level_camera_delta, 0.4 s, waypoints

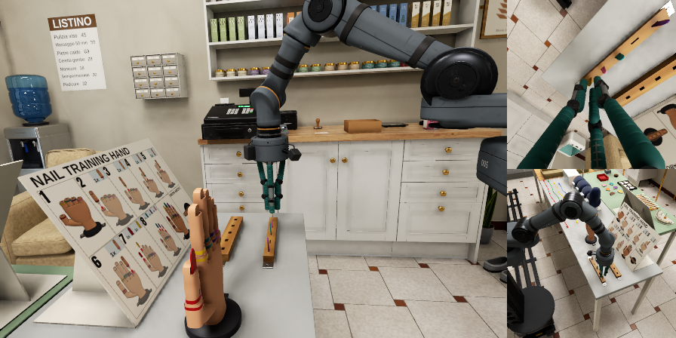R 40 302 771, 1 100 0, -12 0 -99, 17. Base. Camera 1127, -1 24 97, 100 4 0

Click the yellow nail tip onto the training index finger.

R500515500500500500483 B500500500
